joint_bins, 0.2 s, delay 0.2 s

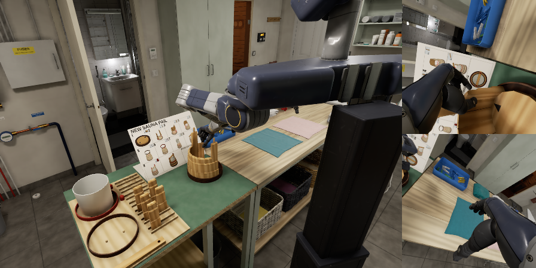R joints 54 67 -64 109 57 -87 23, 500 -200 1232, 0 0 -100, 95 30 0, 96, tips 15 -12 123, 21 106 124, 4 106 125, -13 107 122, -28 104 102. L joints 21 83 -126 67 42 -58 69, 626 233 1016, 0 47 -88, -100 -1 0, 10, tips 15 -29 124, 15 -64 125, 7 -44 65, -10 -42 57, -22 -41 52. Torso joints 790. Base. Camera -480 456 1645, 88 -17 -45, -21 -98 -4

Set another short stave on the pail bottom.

128 128 128 128 128 128 128 255 128 128 128 128 128 128 128 128 128 128 128 128 128 128 128 128 130 129 130 129 126 127 39 128 128 128 128 128 128 128 128 128 128 130 130 128 128 128 128 128 128 128
